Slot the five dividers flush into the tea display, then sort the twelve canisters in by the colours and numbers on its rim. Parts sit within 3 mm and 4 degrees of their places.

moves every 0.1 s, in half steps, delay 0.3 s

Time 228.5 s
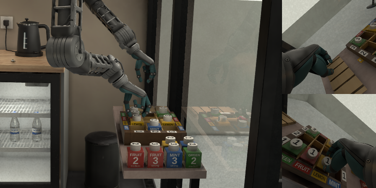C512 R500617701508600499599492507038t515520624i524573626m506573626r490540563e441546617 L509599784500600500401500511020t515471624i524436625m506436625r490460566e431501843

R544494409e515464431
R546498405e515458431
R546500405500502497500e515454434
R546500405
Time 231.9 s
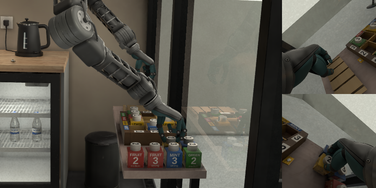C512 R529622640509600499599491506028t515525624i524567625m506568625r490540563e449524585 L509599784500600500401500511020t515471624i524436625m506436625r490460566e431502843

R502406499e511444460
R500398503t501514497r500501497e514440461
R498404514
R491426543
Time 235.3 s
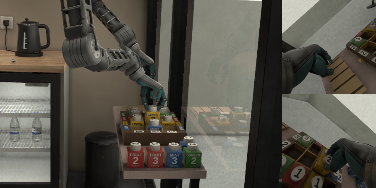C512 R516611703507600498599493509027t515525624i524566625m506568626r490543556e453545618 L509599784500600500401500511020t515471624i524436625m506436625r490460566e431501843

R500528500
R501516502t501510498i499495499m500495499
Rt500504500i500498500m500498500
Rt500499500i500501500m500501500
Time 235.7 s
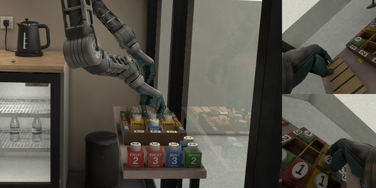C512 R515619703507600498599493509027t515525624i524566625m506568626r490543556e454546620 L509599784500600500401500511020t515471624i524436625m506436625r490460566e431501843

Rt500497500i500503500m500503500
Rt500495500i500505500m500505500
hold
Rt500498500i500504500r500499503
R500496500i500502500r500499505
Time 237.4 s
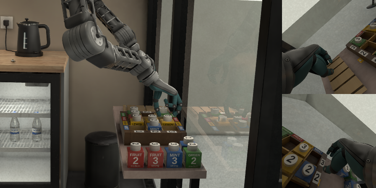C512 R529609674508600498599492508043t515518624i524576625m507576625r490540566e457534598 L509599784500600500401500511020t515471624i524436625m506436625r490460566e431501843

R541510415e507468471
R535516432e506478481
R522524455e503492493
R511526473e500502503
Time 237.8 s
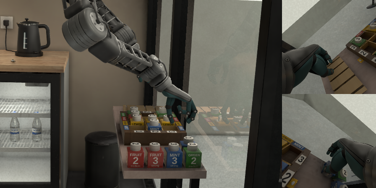C512 R539610653508600499599492506043t515518624i524576625m507576625r490540566e458525587 L509599784500600500401500511020t515471624i524436625m506436625r490460566e431501843

R503518491e501504504
hold
hold
R500500500
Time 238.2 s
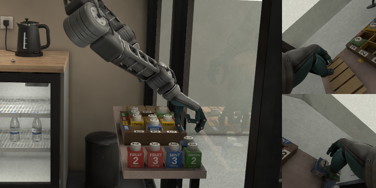C512 R545614642508600499600492506043t515518624i524576625m507576625r490540566e459523586 L509599784500600500401500511020t515471624i524436625m506436625r490460566e431501843

hold
R500500500502500499500
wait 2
R502514499
R502530499
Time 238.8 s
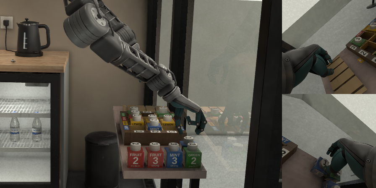C512 R545615641508600499599492506043t515518624i524576625m507576625r490540566e459523586 L509599784500600500401500511020t515471624i524436625m506436625r490460566e431501843

R500536500
R500532500t500505500i500495500m500495500
R502520499499500498500
R500508500t500505500i500494500m500495500
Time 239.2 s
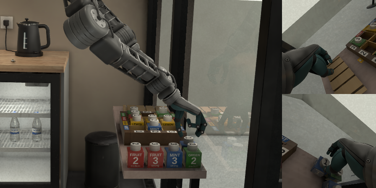C512 R545617641509600500599491506043t515518624i524576625m507576625r490540566e459525587 L509599784500600500401500511020t515471624i524436625m506436625r490460566e431501843

Rt500504500i500495500m500495500
Rt500503500i500494500m500495500
Rt500504500i500499500m499500500
Rt500501500i499498500m500499500
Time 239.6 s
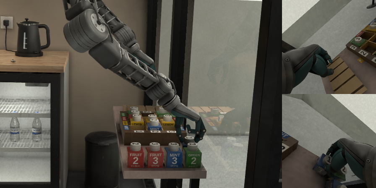C512 R545622641509600499599491506033t515523624i524571625m506571625r490540566e459527590 L509599784500600500401500511020t515471624i524436625m506436625r490460566e431501843

Rt501506499i499496499m500497499r500500499
R500504500t501510498i499493498m500493498r500500497
R500500500t501512497i499493498
R497486500t501513497i499492498m500493498r500500497
R497464500r500500497
R502430499
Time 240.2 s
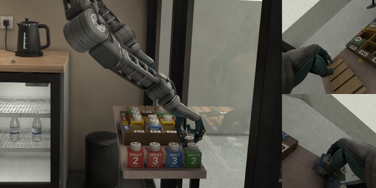C512 R545622641509600499599491506028t515524624i524567626m506568625r490540565e459527590 L509599784500600500401500511020t515471624i524436625m506436625r490460566e431501843

R503406500r500500497e506450457
R493404507e506450459
R479418519r500501497e499462471
R458440544
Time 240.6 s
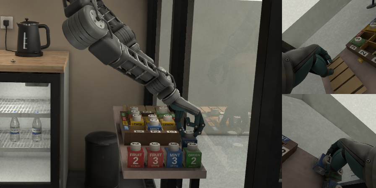C512 R545617641509600499599491506027t515524624i524567625m506567625r490540561e458523586 L509599784500600500401500511020t515471624i524436625m506436625r490460566e431501843

R440462564501498502500
R427484573r500501499
R425496574
R424500577
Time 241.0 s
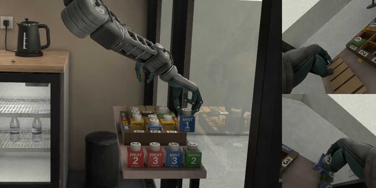C512 R541596646509600499599491506027t515524624i524567625m506567625r490541557e458515579 L509599784500600500401500511020t515471624i524436625m506436625r490460566e431501843

R423500578498498501500r500501499e484542533
R424500577e485542537
R428504575e480544541
R432512570
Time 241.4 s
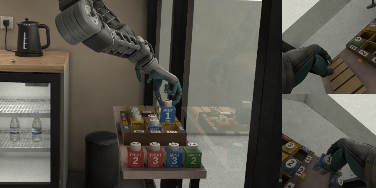C512 R527594660509600500599491507027t515524624i524567625m506567625r490542557e453522584 L509599784500600500401500511020t515471624i524436625m506436625r490460566e431501843

R440522561
R458534544
R472544527500498503500
R486544512
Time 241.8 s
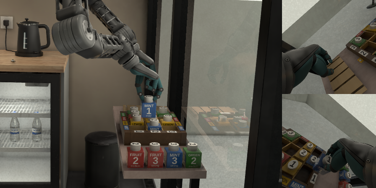C512 R508596679509600499599491508027t515524624i524567625m506567625r490543556e449531592 L509599784500600500401500511020t515471624i524436625m506436625r490460566e431501843

R495538503
R498522501
hold
R502500499
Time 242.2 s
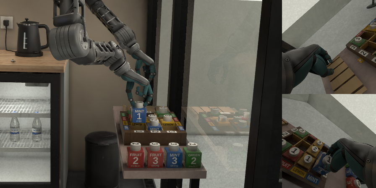C512 R501604686508600499599492508027t515524624i524567625m506567625r490543556e445537599 L509599784500600500401500511020t515471624i524436625m506436625r490460566e431501843

hold
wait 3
R502506499499500498500
R502514499
R500518500
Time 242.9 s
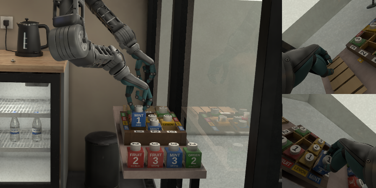C512 R501607686508600499599493509027t515524624i524567625m506567625r490543556e445537600 L509599784500600500401500511020t515471624i524436625m506436625r490460566e431501843

R500520500
R500526500e506504505
R498532501
R500536500
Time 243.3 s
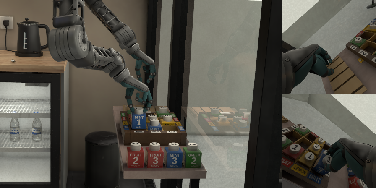C512 R502609686508600498599492509027t515524624i524567625m506567625r490543556e445538600 L509599784500600500401500511020t515471624i524436625m506436625r490460566e431501843

R498536501
R500528500
R500518500t500510498i499495499m500496499
Rt500503500i500498500m500498500
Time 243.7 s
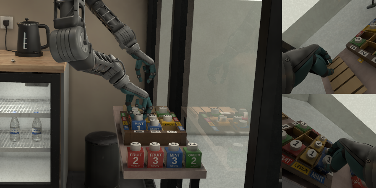C512 R502616686508600499599492509027t515524624i524567625m506567625r490543556e445539602 L509599784500600500401500511020t515471624i524436625m506436625r490460566e431501843

R500500500t500499500i500501500m500501500
Rt500497500i500503500m500503500
Rt500496500i500504500m500504500
hold
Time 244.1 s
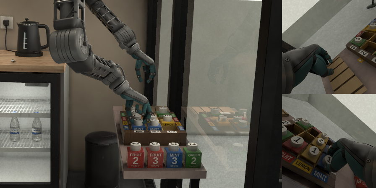C512 R502620686508600499599492509028t515524624i524567625m506568626r490543556e445540604 L509599784500600500401500511020t515471624i524436625m506436625r490460566e431501843

Rt500499500i500503500m500503500r500499503
R500496500r500498506
R500482500r500497507
R499466498r500499506
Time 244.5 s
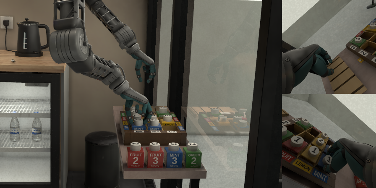C512 R501620686508600499599492509036t514520624i524571626m506572626r490543556e445540604 L509599784500600500401500511020t515471624i524436625m506436625r490460566e431501843

R498456494r500500504
R499454484t501498500i500503500m500502500
R500466454e504466453
R498482423t500498500r500500501e501450436
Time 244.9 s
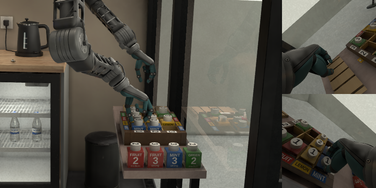C512 R501617685508600499599492509038t514520624i524573626m506573626r490540563e445539602 L509599784500600500401500511020t515471624i524436625m506436625r490460566e431501843

R497494405e496438427
R495500399e494432429
R496500396502500499500e495426433
R496500396e497424439
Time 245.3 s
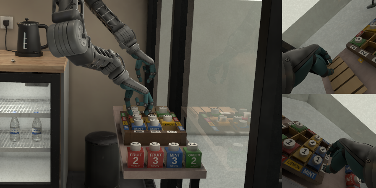C512 R501609676508600498599492509042t515519624i524576626m506575626r490541565e445532592 L509599784500600500401500511020t515471624i524436625m506436625r490460566e431501843

R494500397e499424447
R497500397499502498500e502424454
R496500396
R495502399
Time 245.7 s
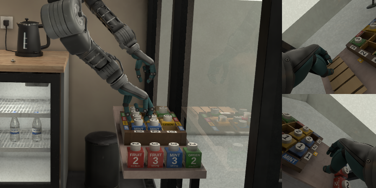C512 R500609653509600499599491509042t515518624i524576626m506575626r490541566e444516578 L509599784500600500401500511020t515471624i524436625m506436625r490460566e431501843

R497510412502500499500
R498516431
R497524461
R500528486
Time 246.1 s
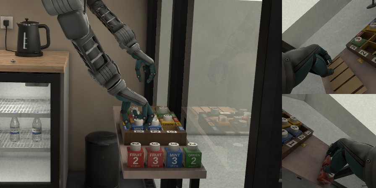C512 R499609630510600499599491508042t515518624i524576626m506575626r490541566e444500569 L509599784500600500401500511020t515471624i524436625m506436625r490460566e431501843

R499520498
hold
hold
hold
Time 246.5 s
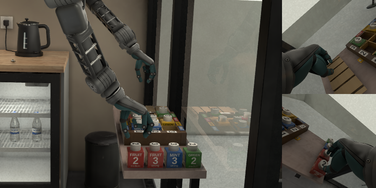C512 R499614621510600500599490508042t515518624i524576626m506575626r490541566e444497568 L509599784500600500401500511020t515471624i524436625m506436625r490460566e431501843

hold
R500516500
R500530500500500503500
R501534502
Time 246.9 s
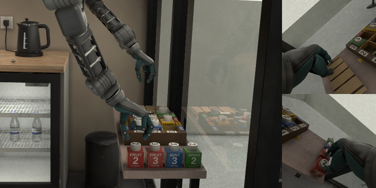C512 R499614621510600500599490508042t515518624i524576626m506575626r490541566e444498568 L509599784500600500401500511020t515471624i524436625m506436625r490460566e431501843

R502532499t500506500i499494500m500494500
R500520500
R500508500t500505500i500494500m500494500
Rt500504500i500494500m500494500
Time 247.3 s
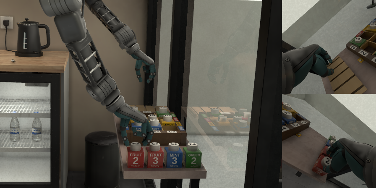C512 R499620620509600500599491508042t515518624i524576626m506575626r490541566e443502570 L509599784500600500401500511020t515471624i524436625m506436625r490460566e431501843

Rt500504500i500494500m500499500
Rt500501500i500498500m500498499
Rt500506499i500497499m500496498r500500499
Rt501511497i499495498m500493497r500500497
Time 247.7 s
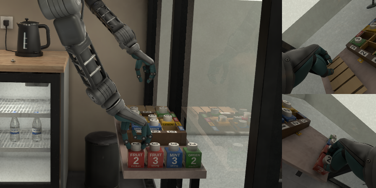C512 R499622620509600500599491508030t515523625i524568626m507568626r490541566e442504571 L509599784500600500401500511020t515471624i524436625m506436625r490460566e431501843

Rt501514497i499493498m499493498
R500500500r500500497
R500484500i499493498m500493498r500500497
R500460500t501513497
R500428500r500500497
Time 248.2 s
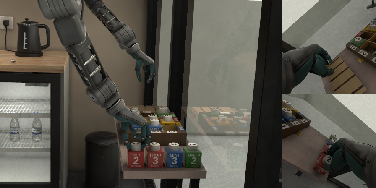C512 R499622620508600500599492508028t515525624i524567625m506568625r490541563e442504571 L509599784500600500401500511020t515471624i524436625m506436625r490460566e431501843

R501404502
R502402510r500501497
R505414528
R509440562
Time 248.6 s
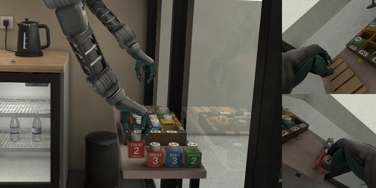C512 R499611621509600500599491508027t515524624i524567625m507567625r490541560e444497568 L509599784500600500401500511020t515471624i524436625m506436625r490460566e431501843

R514462590r500501498
R517482605e497582524
R518494609
R518498609500500500500
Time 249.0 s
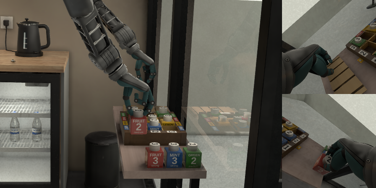C512 R500595630509600499599491508027t515524624i524567625m507567625r490542557e447486565 L509599784500600500401500511020t515471624i524436625m506436625r490460566e431501843

R516500611
R518500609
R518500609
R518500609e519590584
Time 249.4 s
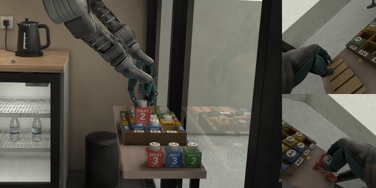C512 R504593654509600499599491507027t515524624i524567625m507567625r490543556e446506572 L509599784500600500401500511020t515471624i524436625m506436625r490460566e431501843

R518500609e526580589
R519498608500500500500e525570595
R517500608e524562600
R517502608e523552603
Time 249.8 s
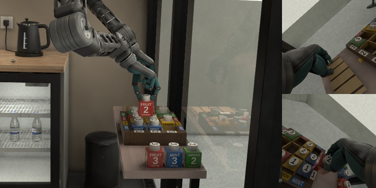C512 R507593675508600499599492507027t515524624i524567625m507567625r490543556e448528589 L509599784500600500401500511020t515471624i524436625m506436625r490460566e431502843

R518504607e523542603
R515512595500500500500e522530594
R512524577e516520579
R508538553e509512555
